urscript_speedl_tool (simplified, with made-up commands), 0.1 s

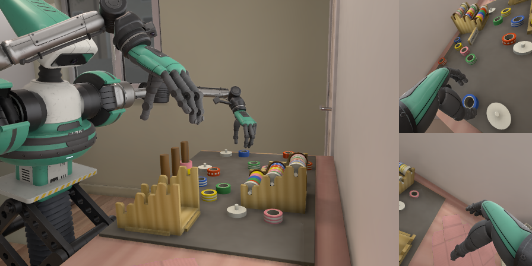R -59 100 662, 0 100 0, 91 0 -41, 96, tips 15 -12 123, 21 106 124, 4 106 125, -13 107 122, -28 104 102. L 163 342 1418, -10 99 -6, -48 1 88, 64, tips 15 -7 124, 23 -86 125, 6 -87 125, -10 -40 66, -22 -39 60. Base. Camera 1260, -1 20 98, 100 4 0

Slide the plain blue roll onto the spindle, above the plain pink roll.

right: speedl(in_tool([0.000, 0.000, 0.000, 0.00, 0.00, 0.00]), a=5)
right: rq_move(0)
right: set_thumb([0.000, 0.000, 0.000])
right: set_index([0.000, 0.000, 0.000])
right: set_middle([0.000, 0.000, 0.000])
right: set_ring([0.000, 0.000, 0.000])
right: set_little([0.000, 0.000, 0.000])
left: speedl(in_tool([-0.035, 0.011, 0.027, 0.04, -0.06, -0.01]), a=5)
left: rq_move(84)
left: set_thumb([0.000, 0.000, 0.000])
left: set_index([0.000, 0.000, 0.000])
left: set_middle([0.000, 0.000, 0.000])
left: set_ring([0.000, 0.000, 0.000])
left: set_little([0.000, 0.000, 0.000])
set_base([0.000, 0.000, 0.00])
